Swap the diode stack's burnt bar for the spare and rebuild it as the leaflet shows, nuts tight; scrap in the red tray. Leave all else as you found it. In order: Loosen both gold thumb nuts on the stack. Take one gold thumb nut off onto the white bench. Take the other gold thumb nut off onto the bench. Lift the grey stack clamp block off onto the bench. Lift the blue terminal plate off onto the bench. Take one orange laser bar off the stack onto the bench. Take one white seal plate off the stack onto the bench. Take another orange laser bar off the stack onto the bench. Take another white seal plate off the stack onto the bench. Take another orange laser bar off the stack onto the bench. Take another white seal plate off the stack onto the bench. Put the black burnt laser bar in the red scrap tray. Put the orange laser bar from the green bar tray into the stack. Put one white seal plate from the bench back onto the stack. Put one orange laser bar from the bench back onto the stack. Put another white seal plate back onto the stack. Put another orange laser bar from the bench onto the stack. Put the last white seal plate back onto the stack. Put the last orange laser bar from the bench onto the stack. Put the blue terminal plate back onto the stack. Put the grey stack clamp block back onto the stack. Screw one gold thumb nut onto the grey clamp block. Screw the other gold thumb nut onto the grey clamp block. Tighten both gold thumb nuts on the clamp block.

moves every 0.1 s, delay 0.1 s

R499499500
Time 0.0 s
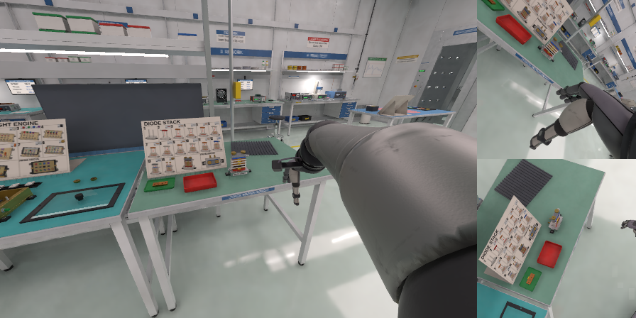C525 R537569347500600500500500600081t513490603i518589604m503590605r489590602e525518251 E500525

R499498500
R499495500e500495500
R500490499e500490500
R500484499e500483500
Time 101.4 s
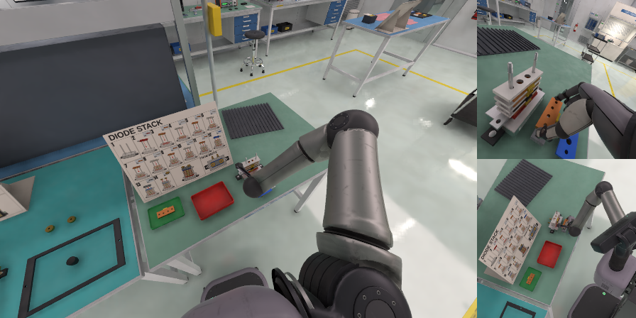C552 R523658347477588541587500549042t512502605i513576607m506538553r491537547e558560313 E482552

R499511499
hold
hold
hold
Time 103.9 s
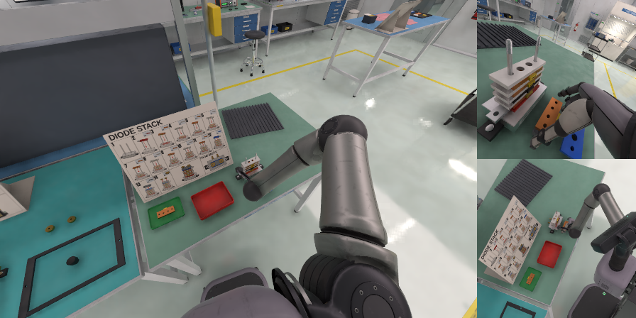C552 R523661347477588541587500549060t512490603i512589604m506536562r491534555e556564315 E482552

R500454499
R496453507e516471487
R488460520
R481475532
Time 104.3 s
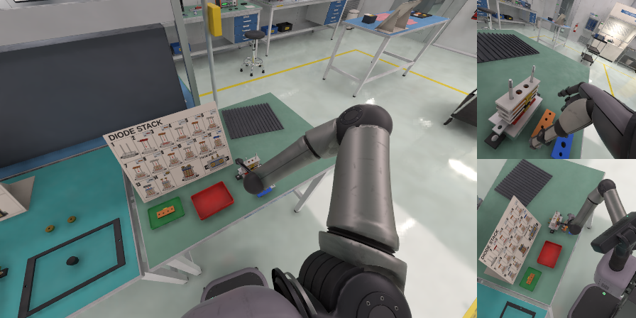C552 R523648347476588541587500550060t512490603i512589604m506536562r491534555e561555311 E482552

R477492538
R480507532501500499500
R488516519
R495516507
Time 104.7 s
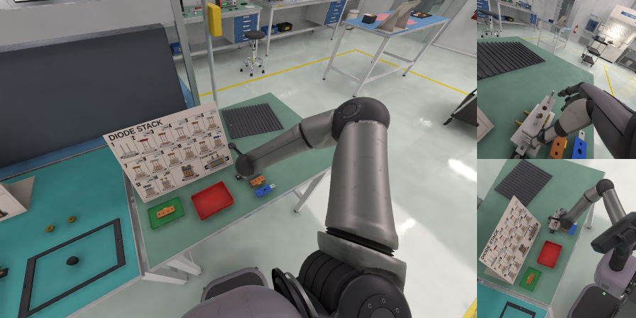C552 R517643359477588541587500549060t512490603i512589604m506536562r491534555e556553312 E482552

R499510501
R499504499500500500500
hold
hold
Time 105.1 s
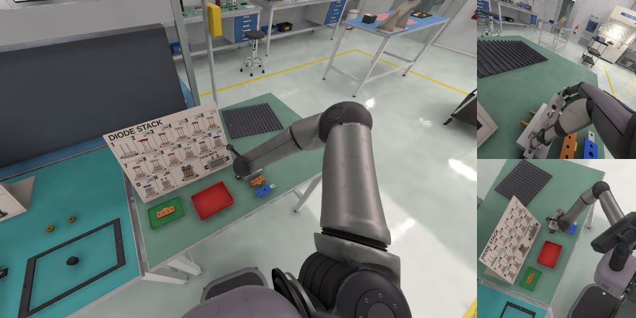C552 R515647361477588541587499549061t513489603i512589604m506536562r491534555e553556314 E482552

hold
R500499499t500505501i500491501
hold
Rt500506501i500495501
Rt500510503i500495502
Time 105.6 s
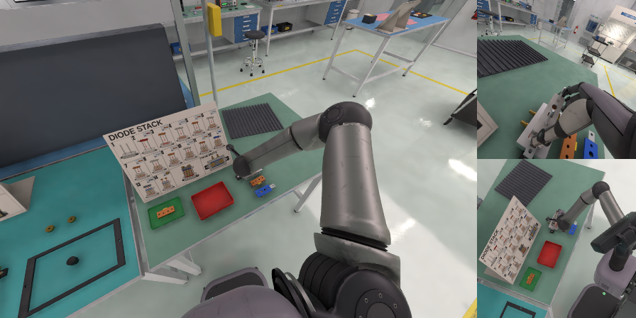C552 R515647361477588541587499549057t513491603i512584604m506536562r491534555e553556314 E482552

Rt500514503i500490503m500500498r500500498
Rt500517503i501485503m500500497
Rr500500498
Rm500500497r500500498
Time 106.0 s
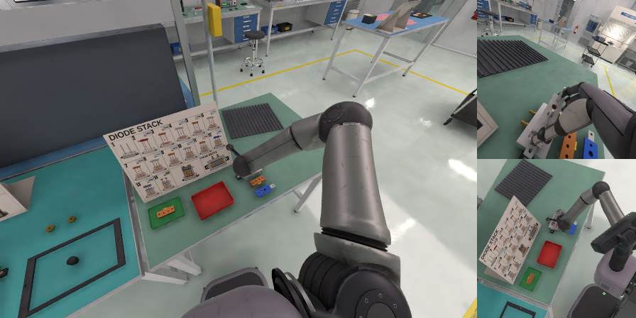C552 R515647361477588541587499549055t513493604i512585605m506536560r491534554e553556314 E482552

Rm500500497r500500498
Rr500500498
Rm500500497r500500498
hold
R499498500m500500497r500501498
R499496500
R499494500
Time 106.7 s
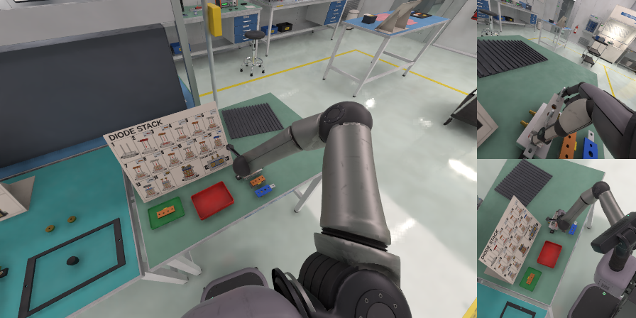C552 R515647361477588541587499549055t513493604i513584605m506536554r491535550e553556314 E482552

R500492499m500501499r500501498
R500492499
R500492499
R500492500
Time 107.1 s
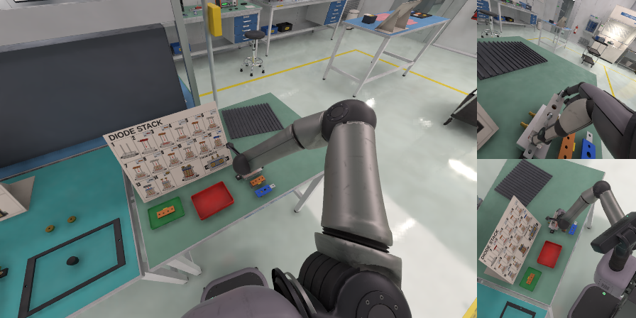C552 R515645361477588541587499549055t512493604i513584605m506537553r491536548e554555313 E482552

R500492500
R500492500
R500492499
R500492499
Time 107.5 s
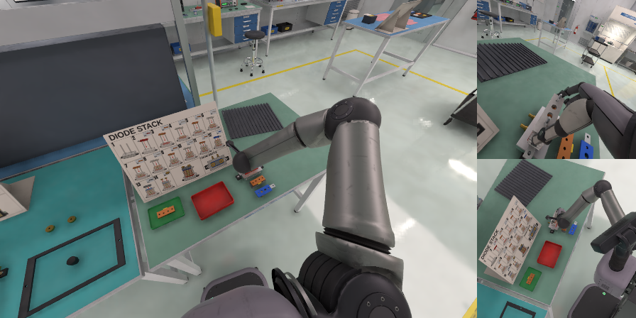C552 R515642361477588541587499549056t512493604i513584605m506537553r491536547e555553313 E482552

R500492499
R500492500
R500492500
R500492499
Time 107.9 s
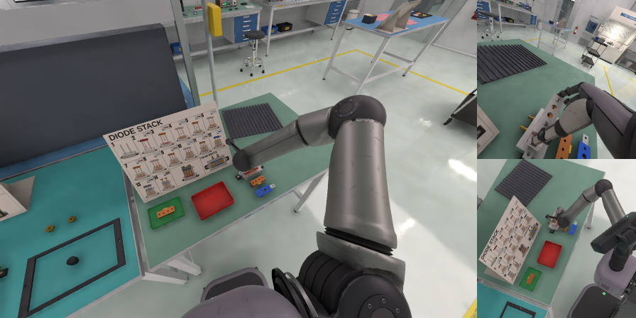C552 R515640361477588541587499549056t512492604i513584605m506537553r491536547e555552312 E482552

R500492499t502516503i500486502m500501500
R500492499
R499492500
R499493499
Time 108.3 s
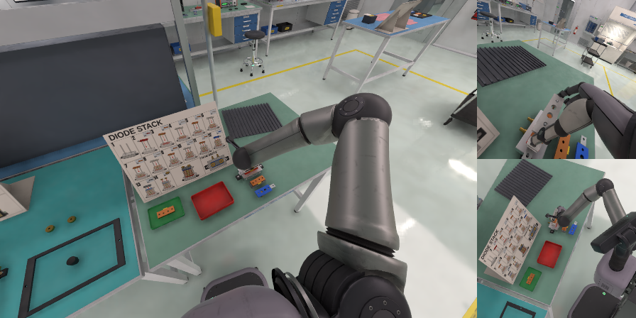C552 R515637361477588541587499549056t513492604i513583605m506538553r491536547e556550311 E482552

R499493499
R500494499
hold
R499498499
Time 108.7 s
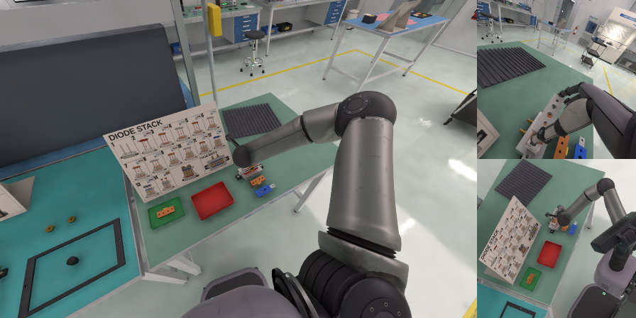C552 R516635361477588541587499549056t514492604i513584605m506538553r491536547e557549310 E482552

hold
hold
R499499499t499516502
hold
hold
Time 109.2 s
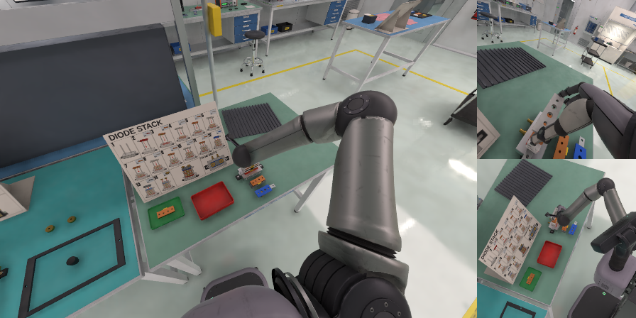C552 R515635361477588541587499549056t514493604i513584605m506538553r491536547e557549310 E482552

R499498498
hold
hold
hold
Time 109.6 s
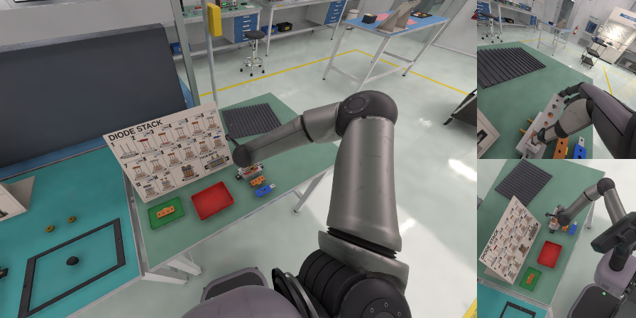C552 R515635361477588541587499549055t513493604i513584605m506538553r491536547e557549310 E482552

R503494492
R508489483
R516492471e523495489
R521501463
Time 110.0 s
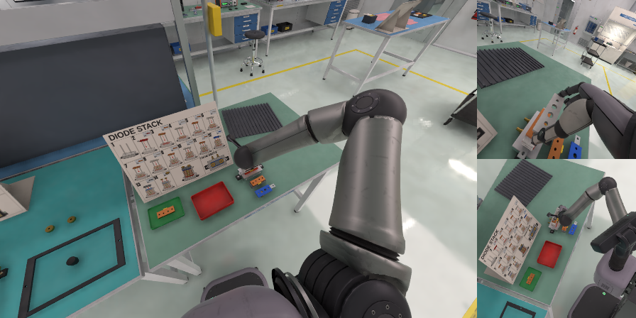C552 R517634358477588541587499549055t513493604i513584605m506538553r491536547e559547309 E482552

R518520467
R511536477
R505548488
R501552495
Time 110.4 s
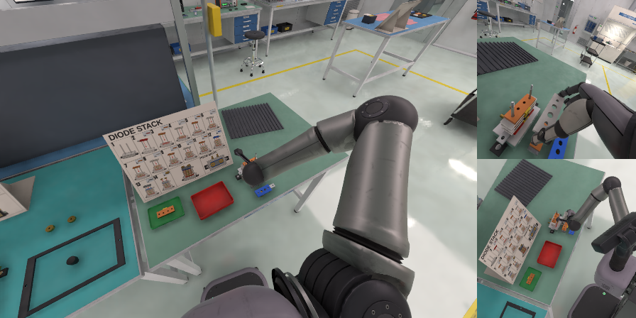C552 R523641348477588541587499549055t513493604i513584605m506538553r491536547e564550308 E482552

R500549498
R500543499
R499532499
R499521499
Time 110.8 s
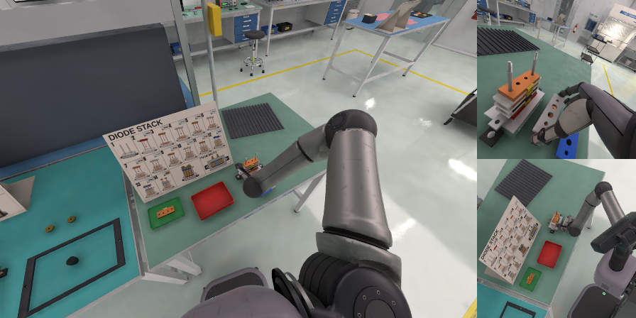C552 R523658347477588541587499549055t513493604i513584605m506538553r491536547e558560313 E482552

R499510499
hold
R500500499
hold
hold
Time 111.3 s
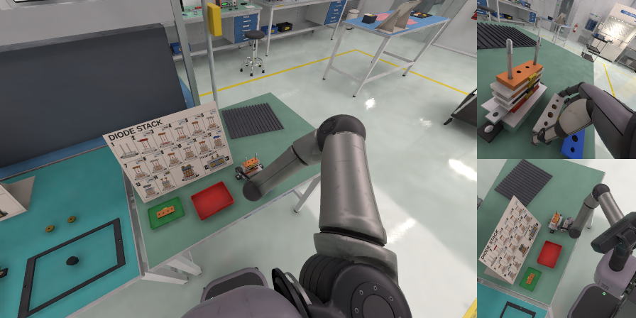C552 R523662347477588541587499549055t513493604i513584605m506538553r491536547e556565315 E482552

Rt500508502i500493502
Rt500501500i500499500
Rt500498500i500501500
Rt500498500i500501500
Rt500497499i500503499
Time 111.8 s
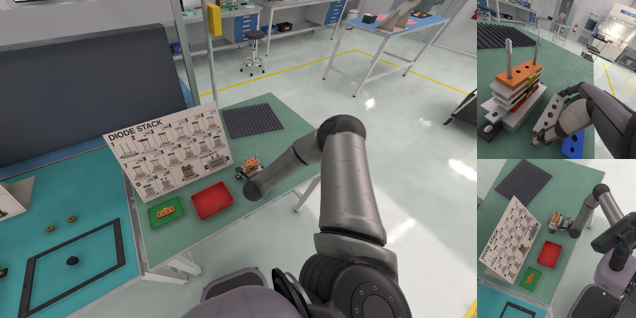C552 R523662347477588541587499549059t513491604i513587605m506538553r491536547e556564315 E482552

Rt500498499i500503499m500499502r500499502
Rm500500505r500499504
Rm500500505r500498505
R499493499t500501501i501500500m500500505r500499505
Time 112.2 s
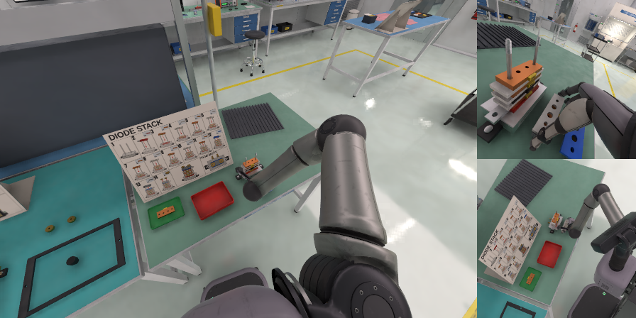C552 R523662347477588541587499549063t513488602i512590604m506537556r491535550e556564315 E482552

R499480499i500499500m500499504r500499504
R499465499m500499504e516478491
R499454499r500500502
R496453506
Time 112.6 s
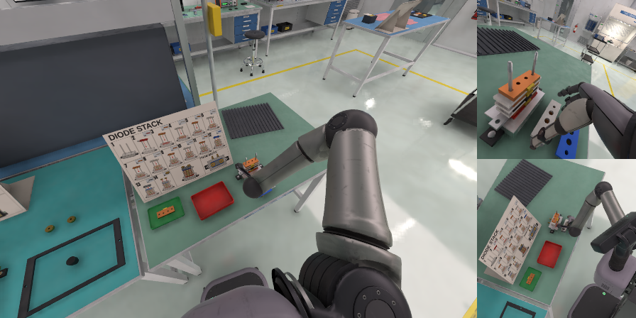C552 R523654347477588541587499549061t513489603i513589604m506537561r491534555e558560313 E482552

R488460519
R481475530500500501500
R476492537
R480506532
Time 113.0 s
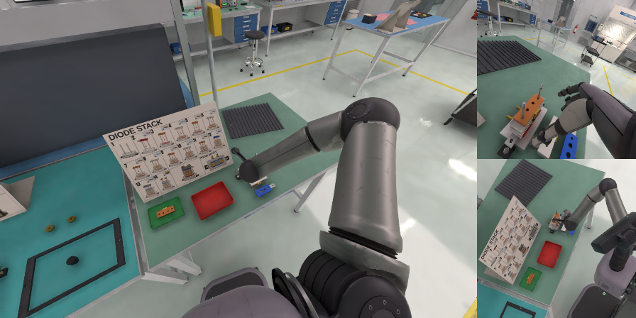C552 R519642354477588541587500549061t513489603i513589604m506537562r491534556e560552311 E482552

R487516519
R494516507500499500500
hold
R500503499
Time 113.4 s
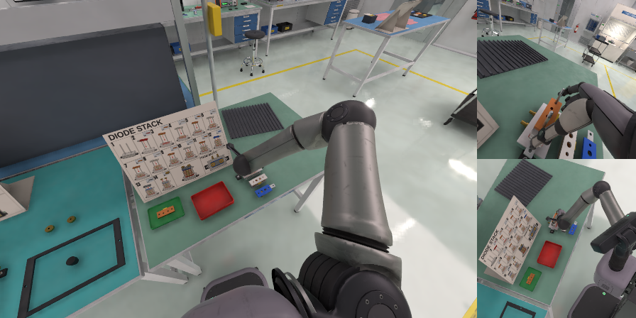C552 R515646361477588541587500550061t513489603i513589604m506537562r491534556e554555313 E482552

hold
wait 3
R499500499t500507501i500489502
hold
Ri500491501
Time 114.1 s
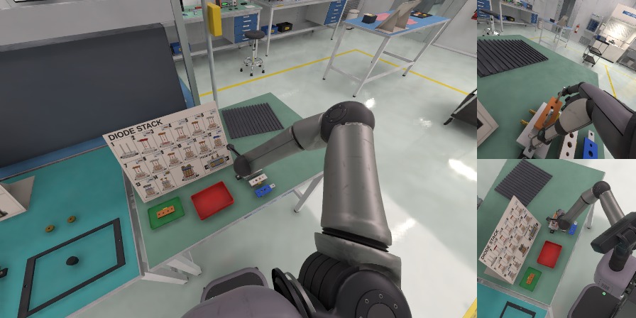C552 R515647361476588541587500550059t513490603i513587604m506537562r491534556e554556314 E482552

Ri500494500
Ri500495500
Rt500501500i500495500
Rt500502499i500499500
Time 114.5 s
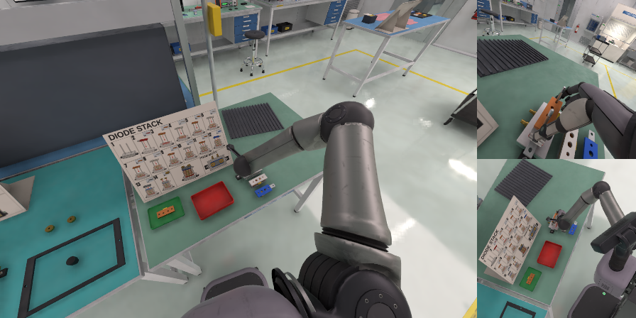C552 R515647361476588541587500550047t513497605i513576605m506537562r491534556e554556314 E482552

Rt500504500
Rt500504500
Rt500505500
Rt500505501i500492501r500500499
Rt500511501i501485500m500500498r500500497
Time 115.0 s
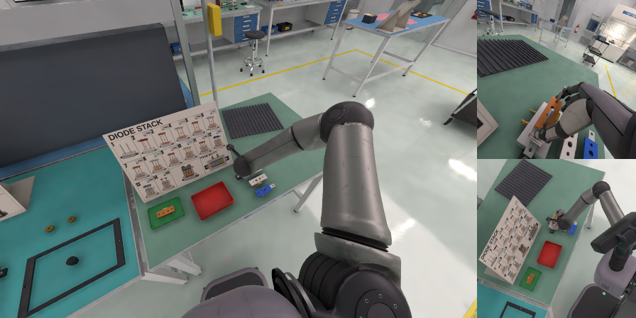C552 R515647361476588541587500550043t513501605i512577605m506537562r491534556e554556314 E482552

Rt501517500i502479499m500500497
Ri501480499
Rm500500497r500500498
Rr500500498
Rt500512501i500487501m500500499r500500499
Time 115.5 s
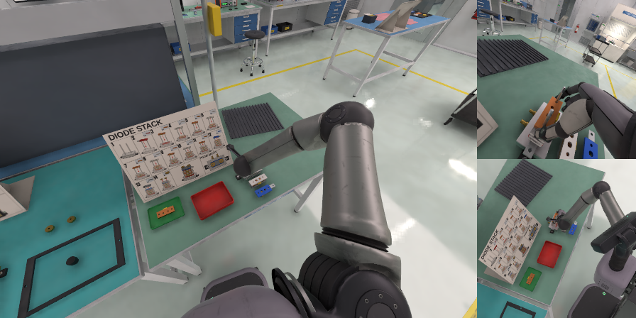C552 R515647361476588541587500550043t513501605i513576605m506537558r491534552e554556314 E482552

Rt500502501i500499501m500500503r500500502
Rt500495500i500507500m499500505r500500504
Rt500493499i500508499
Ri500507499m500500502
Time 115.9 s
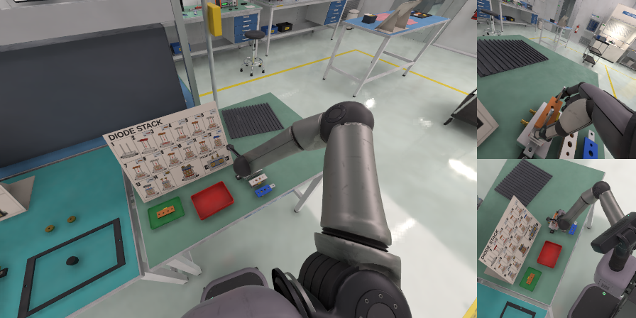C552 R515647361476588541587500550047t513499605i512580606m505537561r491534554e554556314 E482552

Ri500503500
Rt500499500
Ri500499500
R499499500t500501500
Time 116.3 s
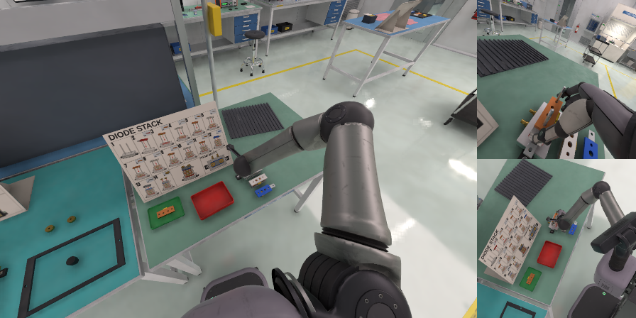C552 R515647361476588541587500550054t513494604i512584605m505537562r491534555e554556314 E482552

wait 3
Ri500503499
R499499499
hold
hold
R499498499
hold
hold
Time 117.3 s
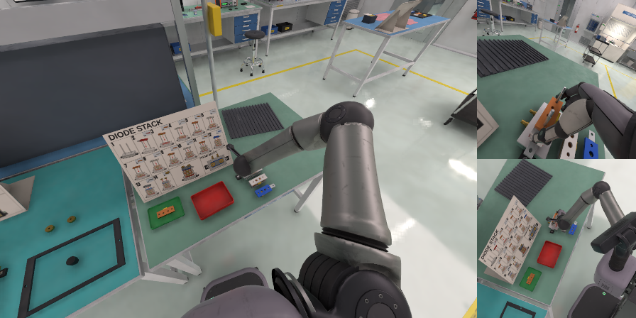C552 R515647361476588541587500550051t513495604i513580606m505537562r491534555e554556314 E482552

hold
R499499499
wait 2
Rt500506500i500500499
Ri500500499
Rt500506500i500501499
Rt500506500i500507498
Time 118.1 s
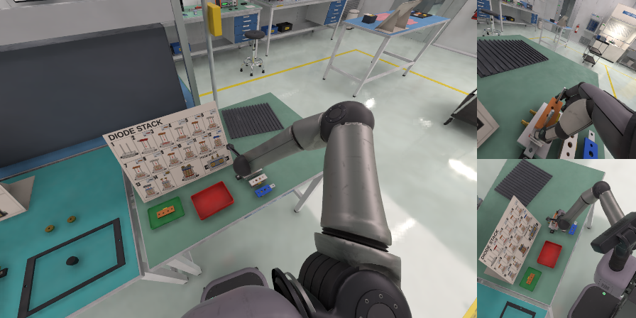C552 R515647361476588541587500550044t513500604i513578607m505537562r491534555e554556314 E482552

Ri500503500
Rt500511501i500495501m500500498r500500498
Rt501517500i501486502m500500497
Rt501517500r500500497
Rt501517499i501487501m500500497
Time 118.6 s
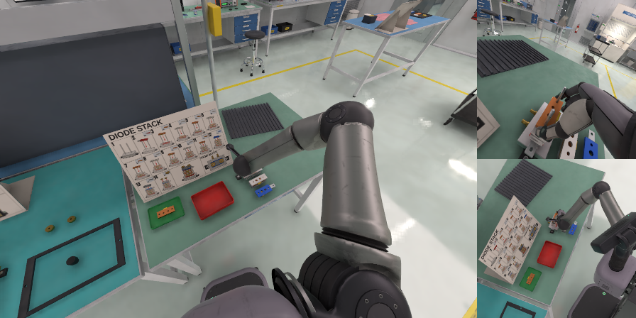C552 R515647361476588541587500550041t512504605i513578607m505537561r491534554e554556314 E482552

Ri500488501m500500497r500500498
Rr500500498
Rm500500497r500500498
hold
Ri500487501m500500498r500501498
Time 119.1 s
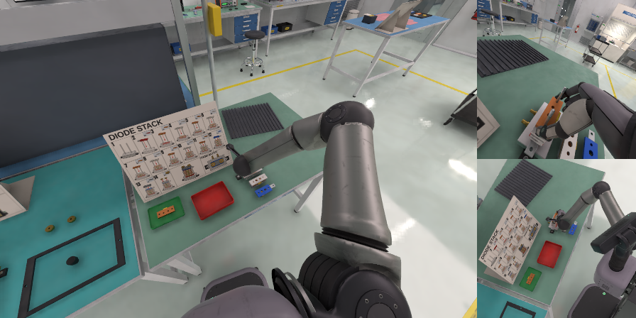C552 R515647361476588541587500550041t513504605i513578607m506537556r491534550e554556314 E482552

Rm500500498r500501498
hold
hold
Rm500501499r500501499
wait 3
R499499499
R499497499
R499495499
R499493499
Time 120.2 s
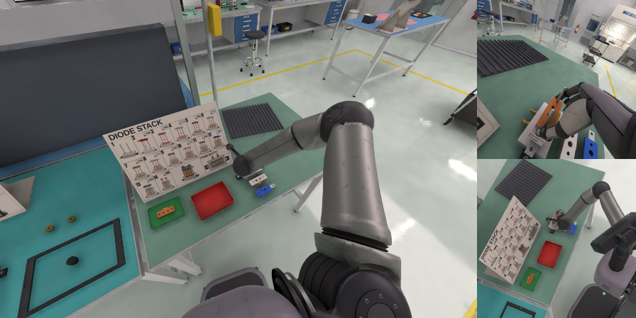C552 R515647361476588541587500550041t513504605i512578607m506538553r491536547e554556314 E482552

R500493499t500517499i501486500
R499493499t499514499i501486500
R499491498
R499499498t501516498i501486499
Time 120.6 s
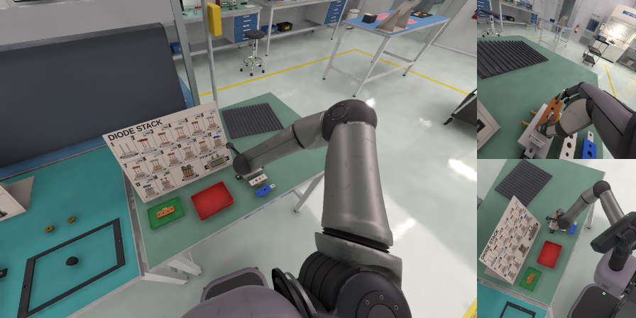C552 R515645360476588540587500550035t513509605i512575607m506538553r491536547e554555313 E482552

hold
Rt500516497i501489498
Rt499517497i500487498
Rt498518497i500486498
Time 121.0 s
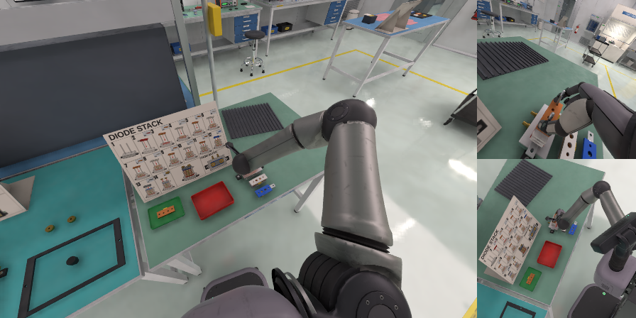C552 R515645361476588541587500550028t515513604i514569606m506538553r491536547e554555313 E482552

hold
R500499498500500500500
hold
hold
R501499497
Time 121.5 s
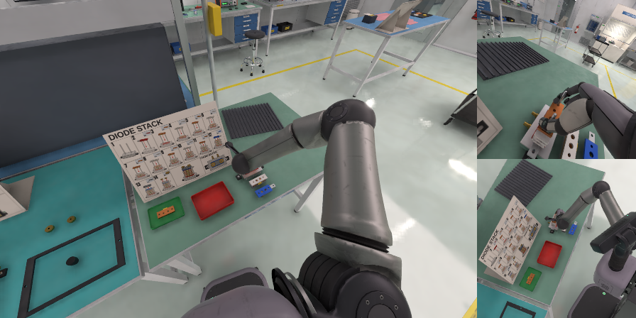C552 R514645361476588541587500550023t516516604i513567605m506538553r491536547e554555313 E482552

Rt498512497i501491499
Rt499504499i500496500
Rt500499500i500501500
Rt500498500i500502500
Rt500497500i500503500
Rt499497500i500504500
Rt497487500i499511500m500499504r500499503
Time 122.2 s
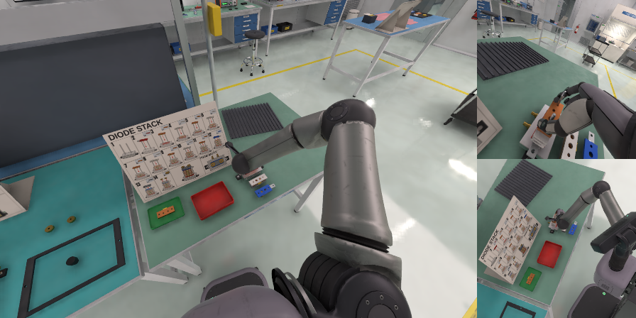C552 R514645361476588541587500550029t517513604i513570605m506538553r491536547e553555313 E482552

Rt496476499i499520498m500500505r500498505
Rt497476497i500516498m500500505r500498506
Rt498487498m500500505
Rm500499504r500500503
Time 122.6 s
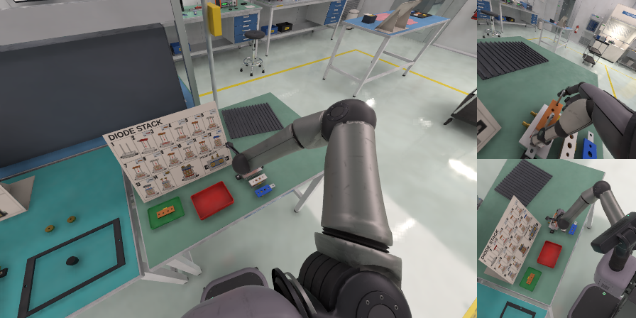C552 R514645361476588541587500550061t513489603i513589604m506537558r491534553e554555313 E482552

Rt500501501m500499503
Rm500500502
Rr500500501
hold
